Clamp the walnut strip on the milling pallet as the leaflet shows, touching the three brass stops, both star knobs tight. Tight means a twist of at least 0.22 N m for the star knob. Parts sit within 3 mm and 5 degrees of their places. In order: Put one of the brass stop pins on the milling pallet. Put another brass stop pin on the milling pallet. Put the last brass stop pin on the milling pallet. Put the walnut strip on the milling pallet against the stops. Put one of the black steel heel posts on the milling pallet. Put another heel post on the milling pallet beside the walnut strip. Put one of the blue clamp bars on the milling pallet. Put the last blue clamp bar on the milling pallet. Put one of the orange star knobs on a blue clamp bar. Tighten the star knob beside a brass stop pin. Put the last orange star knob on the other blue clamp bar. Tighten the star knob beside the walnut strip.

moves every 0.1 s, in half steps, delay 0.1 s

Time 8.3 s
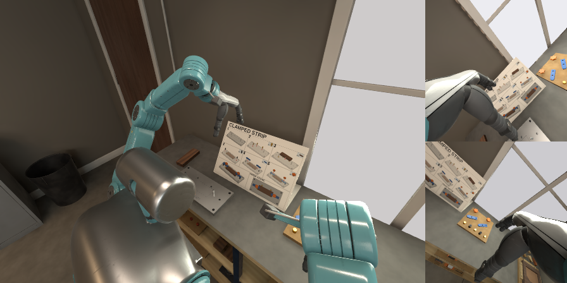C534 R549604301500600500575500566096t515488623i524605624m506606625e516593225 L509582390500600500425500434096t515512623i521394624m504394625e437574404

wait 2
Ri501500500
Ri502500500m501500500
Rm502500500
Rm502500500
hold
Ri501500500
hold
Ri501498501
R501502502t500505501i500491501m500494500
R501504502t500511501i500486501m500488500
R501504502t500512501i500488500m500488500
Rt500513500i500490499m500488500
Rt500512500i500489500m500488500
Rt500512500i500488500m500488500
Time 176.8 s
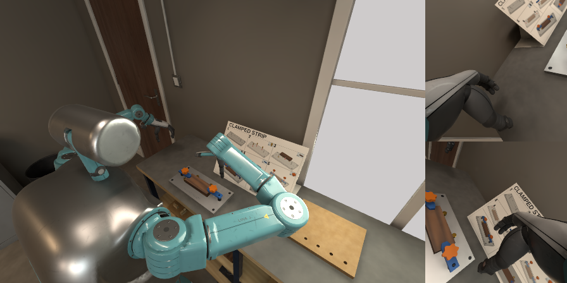C534 R504642406500600500529500596080t515499625i524594625m507594625e540614326 L418652490500600500412500453069t515495625i524412626m507412626e337613442

hold
hold
hold
hold
hold
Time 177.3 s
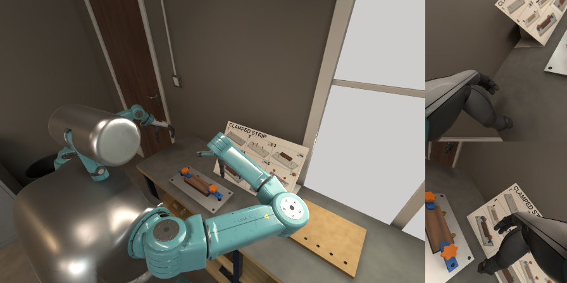C534 R504642406500600500529500596080t515499625i524594625m507594625e540615326 L418652490500600500412500453069t515495625i524412626m507412626e337613442

hold
hold
hold
hold
hold
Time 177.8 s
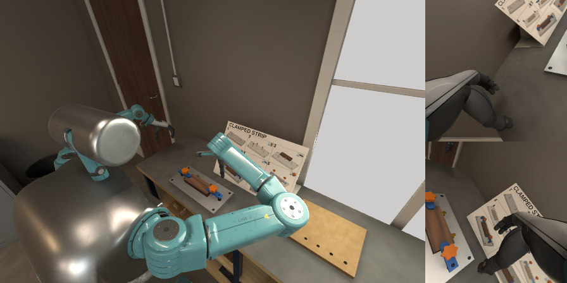C534 R504642406500600500529500596080t515499625i524594625m507594625e540615326 L418652490500600500412500453069t515495625i524412626m507412626e337613442

done
